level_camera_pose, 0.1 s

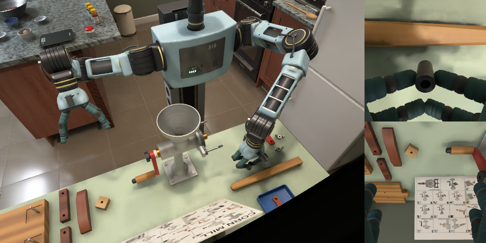R -330 540 444, 19 87 -46, 93 0 37, 112, tips 19 -66 131, 19 66 131, -19 66 131, -19 -66 131. L 208 780 450, -4 100 -2, -93 -5 -36, 14, tips 19 15 109, 19 -15 109, -19 -7 108, -19 6 108. Base. Camera 832, -4 76 65, 100 5 0
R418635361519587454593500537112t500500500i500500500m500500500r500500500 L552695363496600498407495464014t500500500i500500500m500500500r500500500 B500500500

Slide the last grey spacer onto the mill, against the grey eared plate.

R418635361518587454593500537112 L549684365466593487413464466000t500497499i500504498m500503498r500497498
